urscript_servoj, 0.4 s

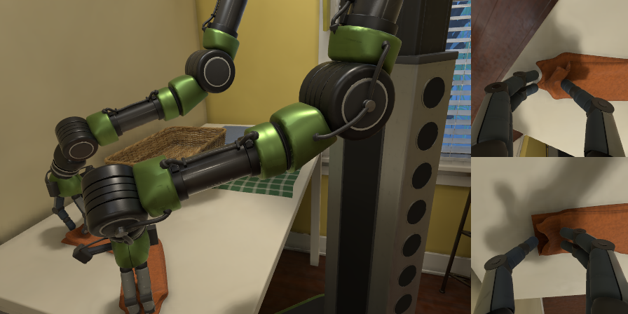R joints -3 19 59 -32 -54 -122, 611 -236 809, -4 3 -100, -75 66 5, 34, tips 0 -26 145, 12 25 146, -12 25 146. L joints -9 11 70 41 -83 84, 506 84 809, 0 -1 -100, -15 -99 1, 34, tips 0 27 146, 12 -25 147, -12 -25 146. Torso joints 746. Base. Camera 512 564 1220, -36 -87 -35, -91 41 -7
servoj([-0.0515, 0.3323, 1.0264, -0.5555, -0.9403, -2.1263]) # right
rq_move(186) # right
set_thumb([0.000, -0.026, 0.145]) # right
set_index([0.012, 0.025, 0.146]) # right
set_middle([-0.012, 0.025, 0.146]) # right
servoj([-0.1494, 0.1862, 1.2200, 0.7119, -1.4406, 1.4622]) # left
rq_move(185) # left
set_thumb([0.000, 0.027, 0.146]) # left
set_index([0.012, -0.025, 0.147]) # left
set_middle([-0.012, -0.025, 0.146]) # left
set_torso([0.746])
set_base([0.000, 0.000, 0.0000])

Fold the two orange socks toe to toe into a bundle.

servoj([-0.0350, 0.3455, 1.0539, -0.5344, -0.9670, -2.1694]) # right
rq_move(183) # right
set_thumb([0.000, -0.027, 0.145]) # right
set_index([0.012, 0.026, 0.146]) # right
set_middle([-0.012, 0.026, 0.146]) # right
servoj([-0.1300, 0.1830, 1.2433, 0.7085, -1.4684, 1.4604]) # left
rq_move(183) # left
set_index([0.012, -0.026, 0.146]) # left
set_middle([-0.012, -0.026, 0.146]) # left
